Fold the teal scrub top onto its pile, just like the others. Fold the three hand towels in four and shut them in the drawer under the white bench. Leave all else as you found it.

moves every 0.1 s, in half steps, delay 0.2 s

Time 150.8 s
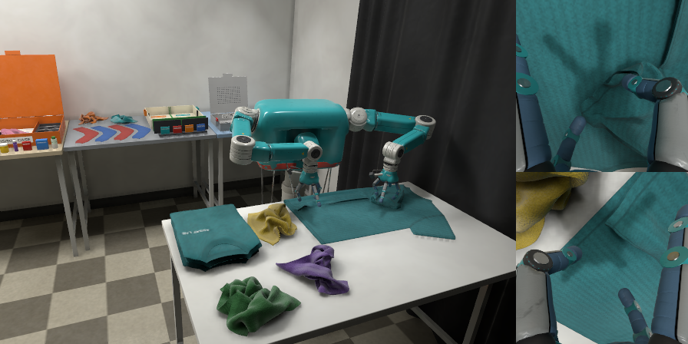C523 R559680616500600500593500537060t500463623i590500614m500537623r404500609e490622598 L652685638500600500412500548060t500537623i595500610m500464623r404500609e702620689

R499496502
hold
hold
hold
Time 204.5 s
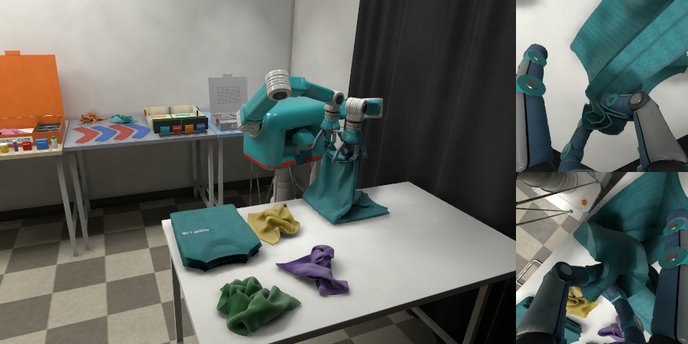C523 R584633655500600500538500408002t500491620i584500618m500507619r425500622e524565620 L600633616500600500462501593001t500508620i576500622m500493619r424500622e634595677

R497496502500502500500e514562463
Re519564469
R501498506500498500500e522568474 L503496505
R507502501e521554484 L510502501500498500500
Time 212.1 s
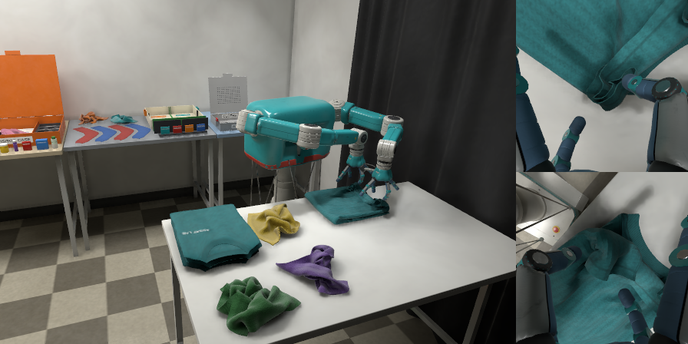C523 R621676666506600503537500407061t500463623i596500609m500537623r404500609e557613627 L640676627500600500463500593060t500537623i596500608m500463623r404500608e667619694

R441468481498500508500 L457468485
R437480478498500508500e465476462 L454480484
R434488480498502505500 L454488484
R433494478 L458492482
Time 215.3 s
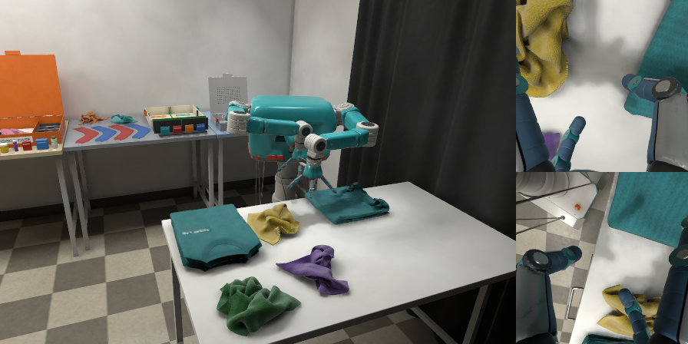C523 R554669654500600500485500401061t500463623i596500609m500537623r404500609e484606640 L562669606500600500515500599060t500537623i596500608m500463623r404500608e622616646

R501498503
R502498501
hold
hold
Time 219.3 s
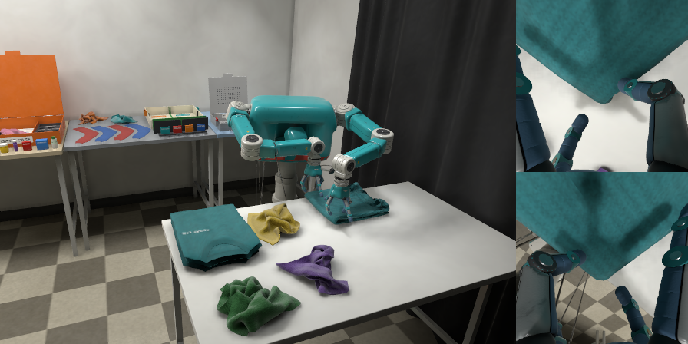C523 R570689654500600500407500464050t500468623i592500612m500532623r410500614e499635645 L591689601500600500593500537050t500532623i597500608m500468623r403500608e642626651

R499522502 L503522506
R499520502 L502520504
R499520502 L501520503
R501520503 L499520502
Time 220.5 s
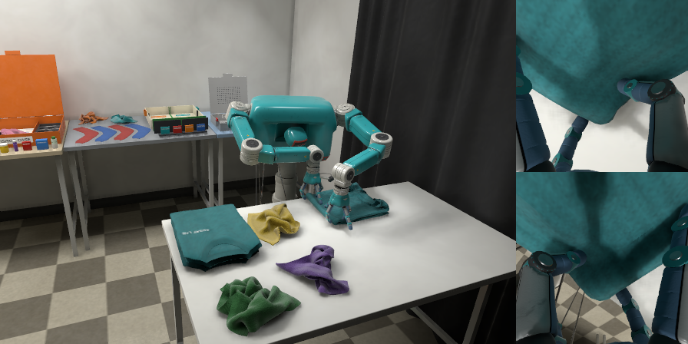C523 R570698655501600500407501464049t500469623i592500612m500531623r409500613e498640647 L592698601500600500593500537049t500531623i597500608m500468623r403500608e642631652

Rt500505499i503500497m500492498r497500498 Lt500481492m500527488
Rt500501501i502500498m500499501r498500498 L499502502t500485494i495500504m500519491r505500504
Rt500505499i501500500m500492498 Lt500492499i495500504m500508498r505500504
Rt500514495i496500503m500481492r503500502 Lt500499502i495500504m500498503r505500504
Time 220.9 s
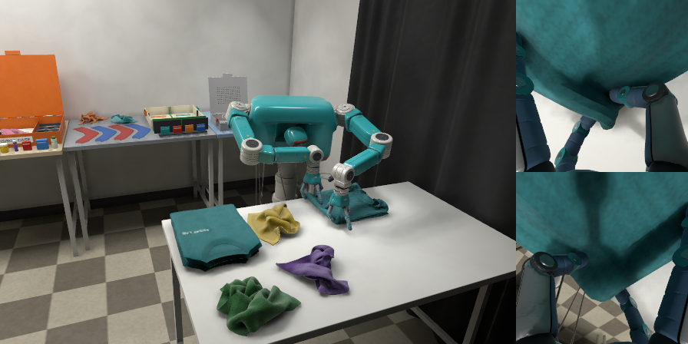C523 R570698655501600500407501464040t500472622i595500609m500525622r405500609e498641647 L592698601500600500593500537011t500516617i592500612m500491614r408500612e642631652

Rt500520491i495500504m500473486r505500504 Lt500501503i495500504m500495505r506500504
Rt500518492i493500506r505500504 Lt500502502i495500503m500495504
Rt500509497i495500504m500489495r505500504 Li499500500m500495503r501500500
Rt500502502i496500503m500500503r505500504 Lt500504501i505500496m500492503r493500495
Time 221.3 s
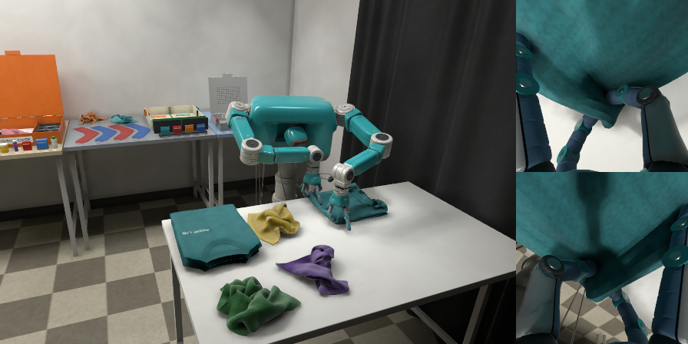C523 R570698655500600500407500464006t500487617i589500615m500506613r408500612e498641647 L592698601500600500593500537016t500516620i587500616m500486619r415500617e642631652

Rt500499503m500503505r506500504 Lt500508503i510500493m500490503r490500493
Rt500499502i497500502m500504504r506500504 Lt500509503
Rt500501501m500501503r506500504 Lt500509504i505500496m500495502r495500495
Rt500503501i499500500 Lt500505503m500498501
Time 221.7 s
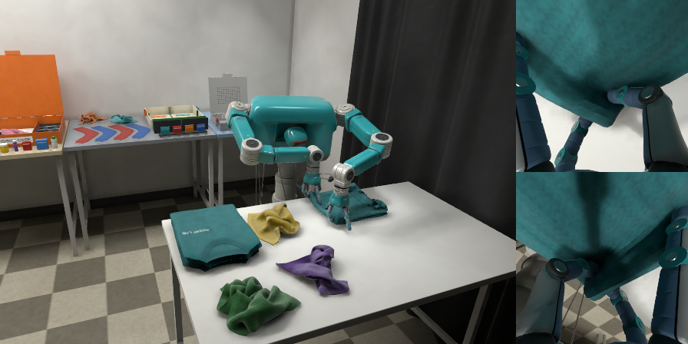C523 R569698655500600500407500464012t500486620i586500617m500511619r415500617e498640647 L592698601500600500593500537029t500520621i595500610m500477622r405500610e642631652

Rt500501501i503500498m500501502r499500500 Lt500498500i501500499m500507498r500500499
R500498500t500496501i507500495m500506502r492500494 Lt500492497i498500502m500515494r501500501
Rt500491502i508500493m500509502r490500493 Lt500500501i500500499m500503499r497500497
Rt500490503m500509502 Lt500497499i499500501m500506498r498500498
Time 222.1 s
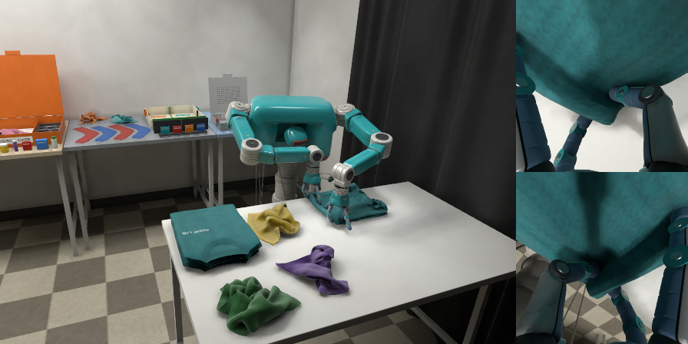C523 R569698655500600500407500464013t500487621i589500615m500513621r414500617e498640647 L592698601500600500593500537022t500518621i595500609m500482621r408500612e642631652

Rt500491503 Lt500496499i496500503m500506498r501500501
Rt500495503i505500496m500501501r497500497 Lt500495498i495500504m500508496r504500503
Rt500500501i505500496m500496499r496500496 Lt500492497i494500505m500511495r504500503
Rt500505498i503500498m500490496r498500498 Lt500494498i495500504m500508497r505500503
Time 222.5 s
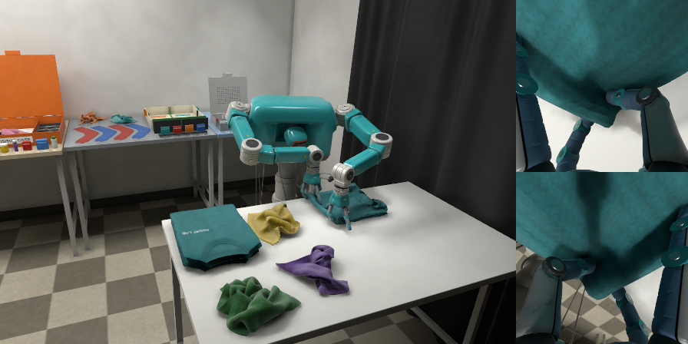C523 R569698655500600500407500464027t500481622i592500613m500521623r407500612e498640647 L592698601500600500593500537013t500514620i592500613m500487619r409500613e642631652

Rt500508496i498500502m500485493r501500501 Lt500496499i494500504m500505498r505500503
Rt500508497i494500505m500487494r503500502 Lt500495499i496500503m500506498r505500503
Rt500511495m500484491r503500503 Lt500492496m500511494r506500503
Rt500514492i494500504m500482488r504500503 Lt500489495i497500502m500515492r506500503
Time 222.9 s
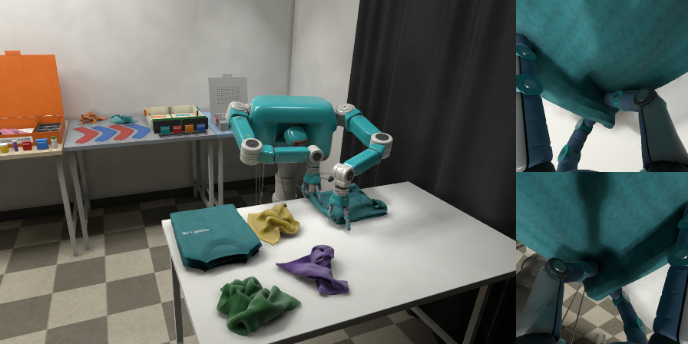C523 R569698655500600500407500464010t500487620i592500612m500510619r410500614e498640647 L592698601500600500593500537010t500512620i586500617m500489619r415500617e642631652

Rt500517490i495500503m500479485r505500503 Lt500484490i499500501m500522485r505500503
Rt500516490i496500503m500479485r504500502 Lt500484490m500522485r505500503
Rt500516490i494500504 Lt500483489m500522484
Rr499500499 Li499500501
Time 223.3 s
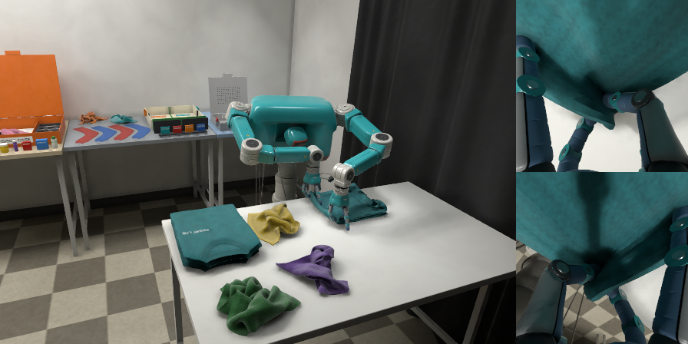C523 R570698655500600500407500464004t500489619i587500616m500507617r416500618e498640647 L592698601500600500593500537005t500510620i586500617m500491618r421500620e642631652

R499500502i497500502 Lm500523483
Ri498500501m500479485
Rt500516489i498500501
hold
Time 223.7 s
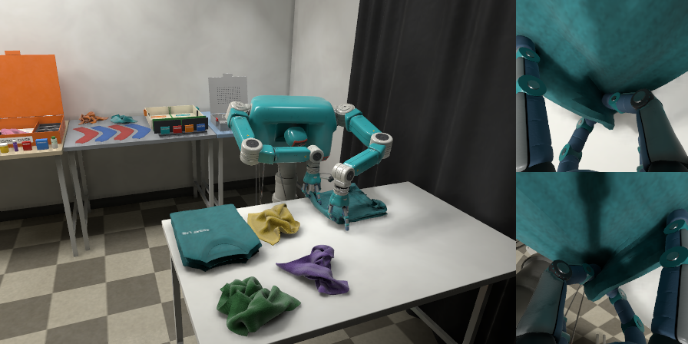C523 R570698655500600500407500464004t500489620i584500618m500506617r419500620e498640647 L592698601500600500593500537005t500510620i586500617m500491619r424500622e642631652

Ri497500502
Rt500517489i497500502
hold
Ri499500501
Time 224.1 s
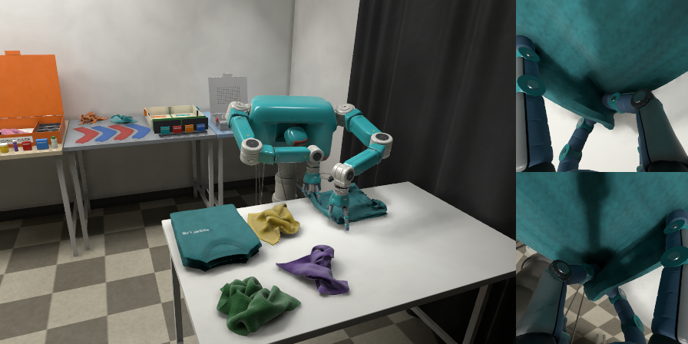C523 R570698655500600500407500464004t500489620i583500619m500506618r419500620e498640647 L592698601500600500593500537005t500510620i586500617m500491619r424500622e642631652

hold
Ri500500499
Ri501500499
hold
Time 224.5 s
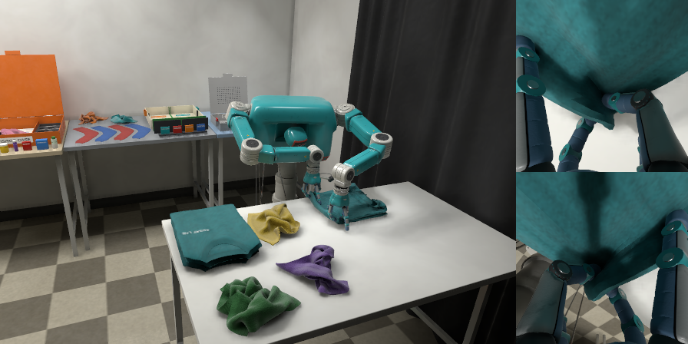C523 R570698655500600500407500464004t500489620i583500619m500506618r419500620e498640647 L592698601500600500593500537005t500510620i585500617m500491619r424500622e642631652

hold
R499492502i503500498 L500492500
R501482503 L502482501
R502468501500498500500 L503468499498498499500
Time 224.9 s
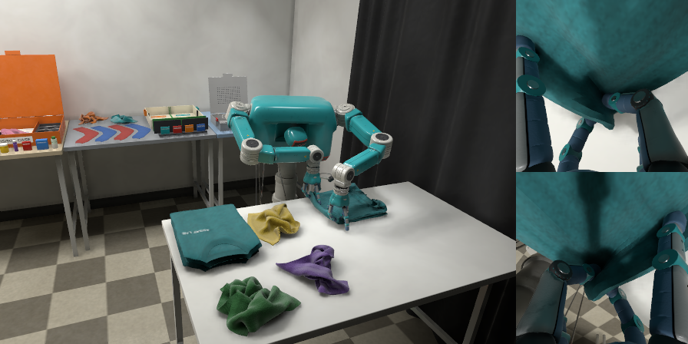C523 R570697655500600500407500464003t500490620i582500620m500506618r419500620e498640647 L592697601500600500593500537004t500509620i585500617m500491619r424500622e642631652

R504456500500496500500 L504456498498496499500
R503448499500496500500 L505446496500496500500
R503442499500496500500 L506442497500496500500
R502440497500496500500e505462491 L506438497500496500500
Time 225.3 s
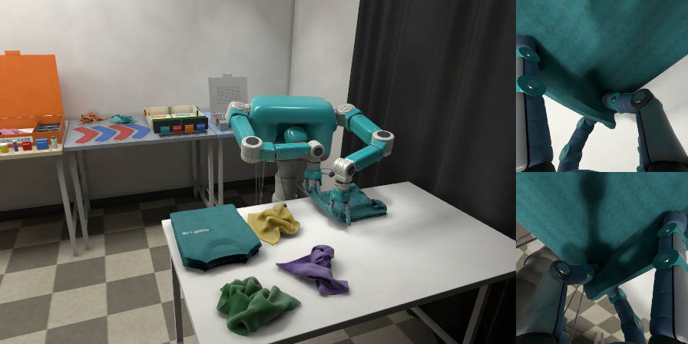C523 R570688654500600500408500461003t500490620i582500619m500506618r419500620e499636645 L593688601500600500592500539004t500509620i585500617m500492619r424500622e643627652

R502440497500496500500 L509438496500496500500
R503440495499496502500 L511440497500496500500e509464501
R503440495500496500500 L513440498500496500500
R503440495500494500500m500478484 L513438498500494500500
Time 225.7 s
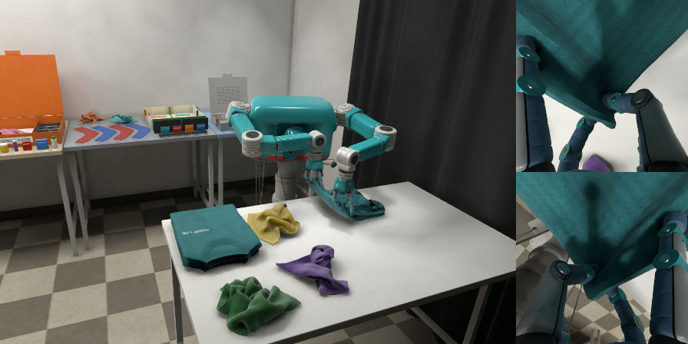C523 R571675653500600500409500459003t500490620i582500619m500506618r419500620e500628644 L595675600500600500591500541004t500509620i585500617m500492619r424500622e645620652

R503442495500494500500 L513440498500494500500
R502440492500494500500 L513440498500494500500
R500440493500492500500t500517489 L510440499500492500500
R495440493500490500500e499458497 L509438501500490500500
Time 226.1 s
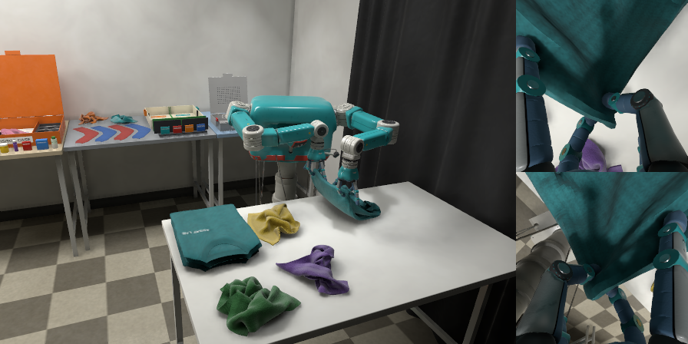C523 R572665651500600500411500455003t500489620i582500619m500506618r419500620e501622643 L597665599500600500589500545004t500509620i585500617m500492619r424500622e647614652

R492440490500490500500e493440496 L509440501500488500500
R490442489499490502500t500518488e488436497 L509442501500488500500
R488444488500490500500m500478483e487436499 L509444501501490498500e498484503
R487446490500490500500e486448501 L507444500500490500500e498468503
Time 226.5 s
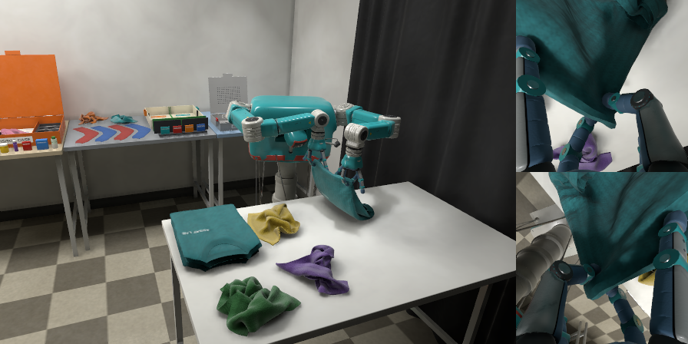C523 R570651649500600500415500447003t500490620i582500619m500506618r419500620e500610643 L600651599500600500585500553004t500509620i585500617m500492619r424500622e647608653

R487456490500492500500e490466501 L506456501500492500500
R491464492500494500500e495476501 L504462500498494499500
R492476498500496500500e495480501 L503476502500496500500
R496486500e499484502 L502486501500498500500
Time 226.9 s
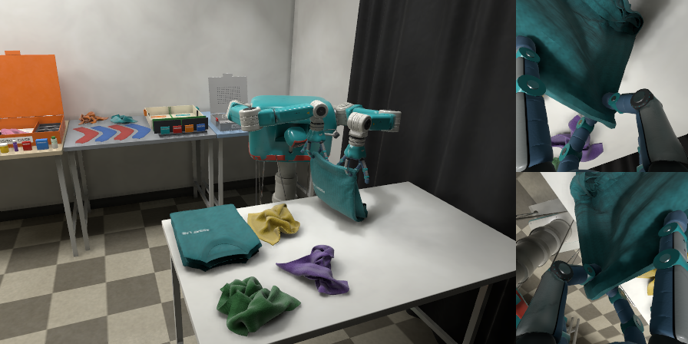C523 R568642647500600500418500443003t500490620i582500619m500506618r419500620e497601643 L601642599500600500582500557004t500509620i585500617m500492619r424500622e647602653

Re497492501
hold
R501498503
hold
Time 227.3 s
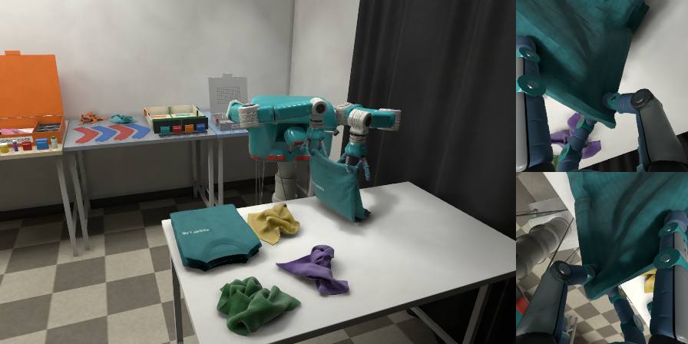C523 R567641646500600500418500443003t500490620i582500619m500506618r419500620e496599643 L601641599500600500582500558004t500509620i585500617m500492619r424500622e647601653

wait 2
R500498504
L501498503
hold
L501496503
hold
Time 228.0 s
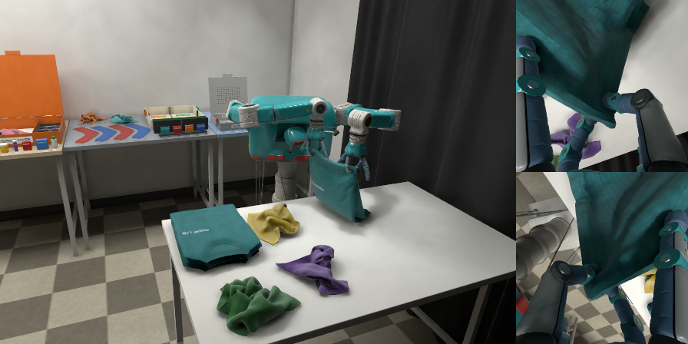C523 R567642647500600500418500443003t500490620i583500619m500506618r419500620e496600643 L601642599500600500582500557004t500509620i585500617m500492619r424500622e647601653

R501496503
R501488503e503498499 L501488503e498504499
R499478502e502492501 L501478503e499500497
R499468502e502480501 L499468502e497490498
R499460502e502470501 L499458502e494478499
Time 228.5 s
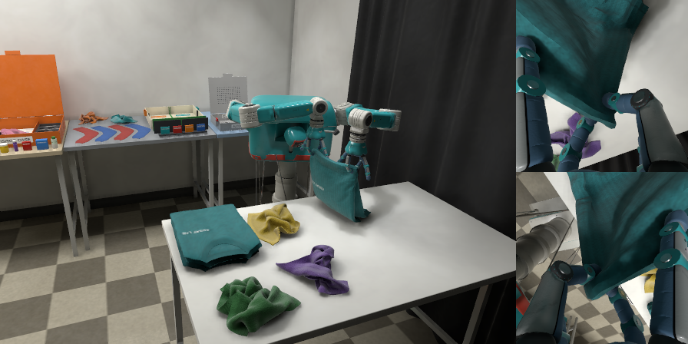C523 R567640647500600500418500443003t500490620i583500619m500506618r419500620e497599643 L601640599500600500582500557004t500509620i585500617m500492619r424500622e647601653

R501452503e502462504 L499450502e495472497
R501444503e502458504 L501444503e494466499
R501444503e502460504 L501446503e494466499
R499456502e502468501 L499458502e496470500
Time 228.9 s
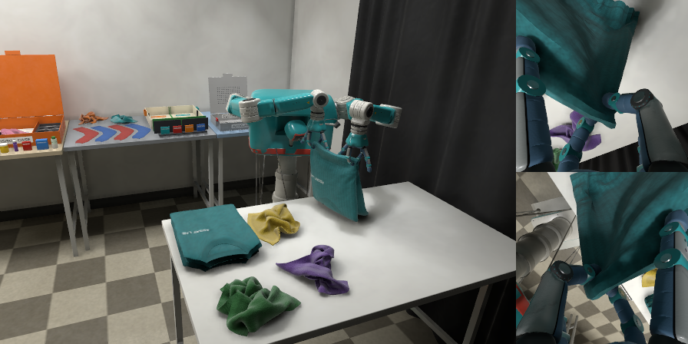C523 R567628647500600500418500443003t500490620i583500619m500506618r419500620e497591644 L601628599500600500582500557004t500509620i585500617m500492619r424500622e646595653

R499458502e502466501 L499458502e496470500
R501456503e502462501 L500454500e496466500
R500454504e502460501 L501452503e497464501
R498454503e502460501 L501452503e497462501
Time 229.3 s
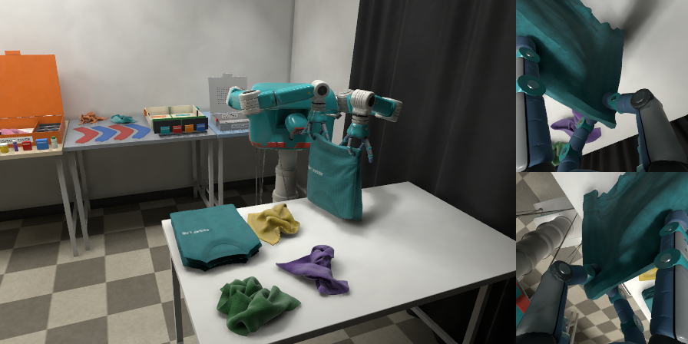C523 R567621646500600500418500443003t500490620i583500619m500506618r419500620e497583644 L601620599500600500582500557004t500509620i585500617m500492619r424500622e644588653

R499458502e502464501 L499456502e497466501
R499460502e502466501 L499460502e498468499
R499456502e502464501 L499458502e498468499
R501454503e502462501 L501454503e498466499
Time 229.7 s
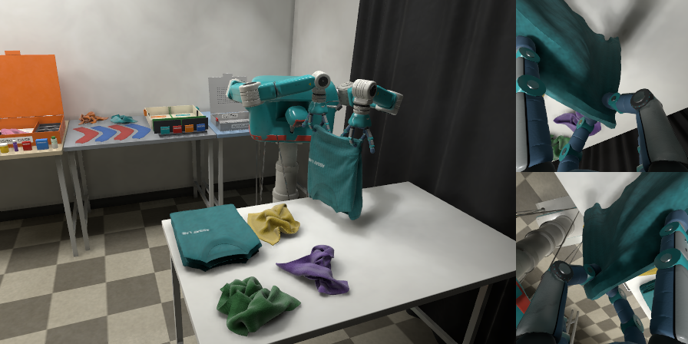C523 R567612647500600500418500443003t500490620i583500619m500506618r419500620e497575644 L601612599500600500582500558004t500509620i585500617m500492619r424500622e644581653

R501456503e502462501 L501454503e498464499
R501458503e502464501 L501458503e498466499
R499462502e502468501 L499462502e498470499
R498464503e500472500 L499466502e498474499
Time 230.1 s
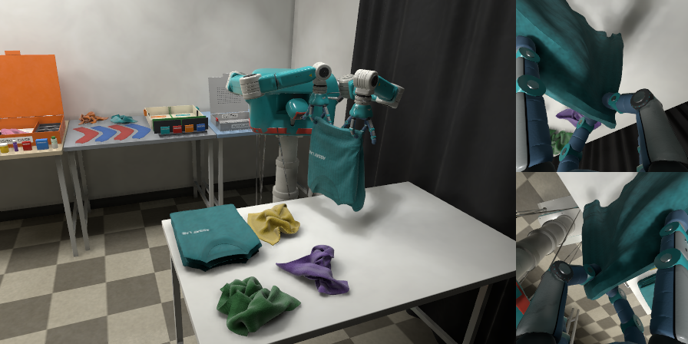C523 R567603647500600500418500443003t500490620i583500619m500506618r419500620e498567644 L601603599500600500582500557004t500509620i585500617m500492619r424500622e643573653

R500462504e500472500 L499462502e498474499
R501460503e503468499 L501458503e498470499
R501458503e503466499 L501456503e498468499
R501462503e501466498 L499462502e498470499
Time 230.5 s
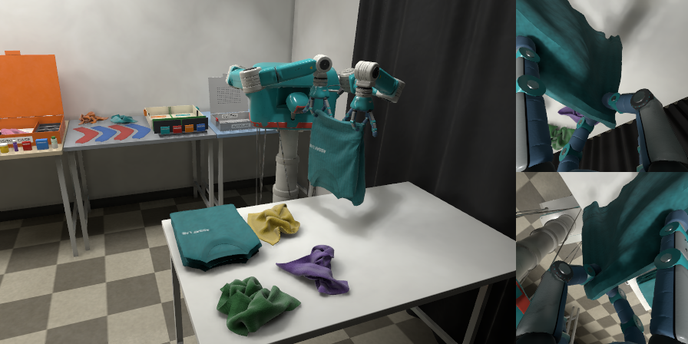C523 R567595647500600500418500443003t500490620i583500619m500506618r419500620e498560644 L601595599500600500582500557004t500509620i585500617m500492619r424500622e643567652

R498470503e503474499 L499470502e498480499
R498480503e498492499 L501480503
hold
hold
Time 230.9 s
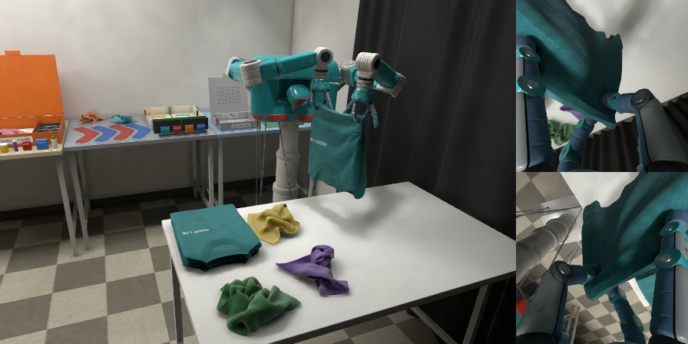C523 R567589647500600500418500443003t500490620i583500619m500506618r419500620e498555644 L601589599500600500582500557004t500509620i585500617m500492619r424500622e642562652

hold
hold
hold
hold
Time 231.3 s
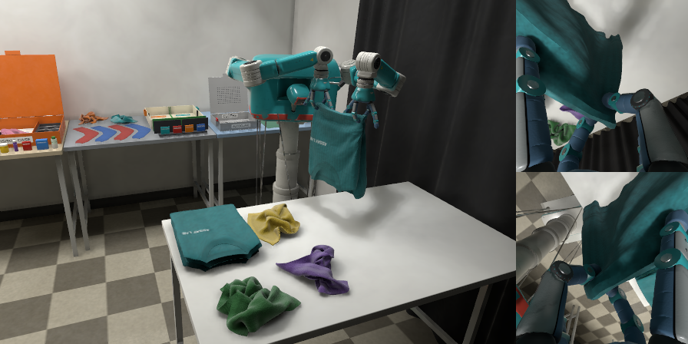C523 R567589647500600500418500443003t500490620i583500619m500506618r419500620e498555644 L601589599500600500582500557004t500509620i585500617m500492619r424500622e642562652

hold
hold
hold
R494496499499496502500 L498496503497496501500
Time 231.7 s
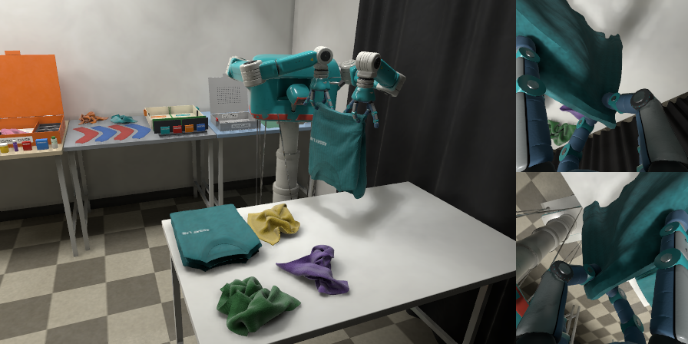C523 R567589647500600500418500443003t500490620i583500619m500506618r419500620e498555644 L601589599500600500582500557004t500509620i585500617m500492619r424500622e642562652

R488496497497492501500e485482498 L499496506496492500500
R479496492495488501500e476470497 L497496510495486501500e517496503
R471496490492482502500e467470497 L495494513492482502500e523484509
R466496487490478501500e463472497 L495494516492480502500e526480511
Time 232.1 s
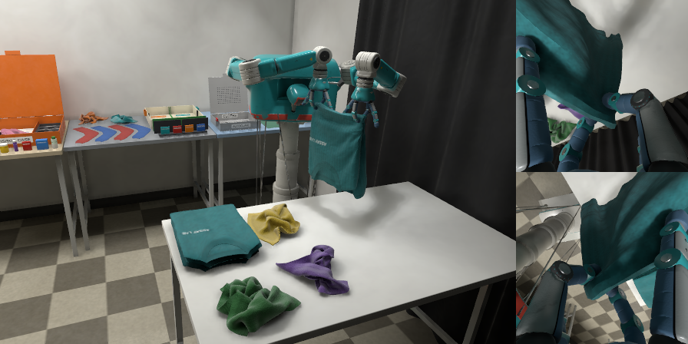C523 R565589645499600498421498438003t500490620i583500619m500506618r418500620e495552644 L601589600500600498578502562004t500509620i585500617m500492619r424500622e644562653

R462496485490476501500e460480497 L496494519492478502500e529482510
R461496484492476502500 L493494519489476503500e527480513
R462496482491476504500 L492496518489474503500e522480510
R462496482489476503500 L492496521490474501500e522478513
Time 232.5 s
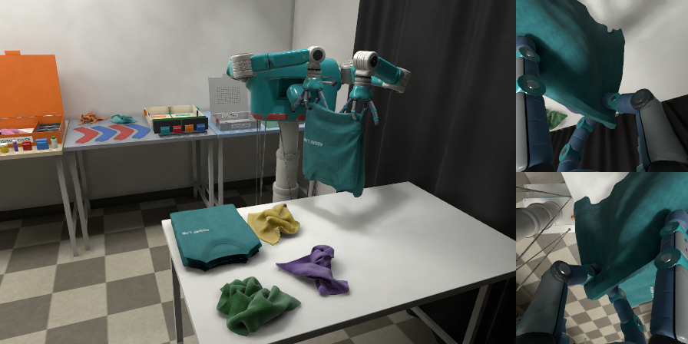C523 R557589642499600491433493426003t500490620i583500619m500506618r418500620e487548643 L600589602499600490567508574004t500509620i585500617m500492619r424500622e650558655

R462494482489476503500 L492494521489476503500
R461498484490476501500 L493496524491476504500
R462494482490476501500 L493496524491476504500
R464496481488476505500 L491496523489476503500
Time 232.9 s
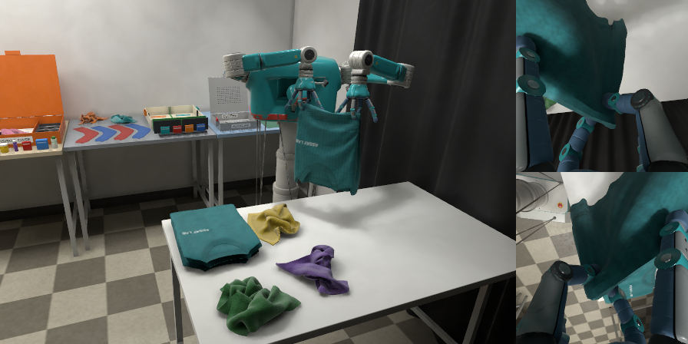C523 R549589637500599483448485416003t500490620i583500619m500506618r418500620e478548643 L598589606500598483552515584004t500509620i585500617m500492619r424500622e654555658

R464496481487476506500 L490496522488476505500
R464496481489478507500 L488496525489478507500
R464496481489478507500 L485496526489478507500
R464496481487478506500 L481496524487478506500
